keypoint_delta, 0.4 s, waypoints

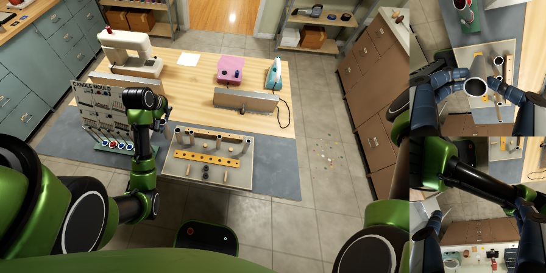R 373 182 66, 0 100 0, 18 0 98, 126, tips 0 -75 146, 12 74 147, -12 74 147. L -181 637 443, -1 100 -4, 41 4 91, 25, tips 0 21 128, 12 -22 131, -12 -21 131. Base. Head 10 59. Camera 1769, 0 86 52, 100 0 0

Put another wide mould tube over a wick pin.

R499500500500500500501499500 L335448513488501483514501506t500492496i500508497m500508497 B500500500 E500500
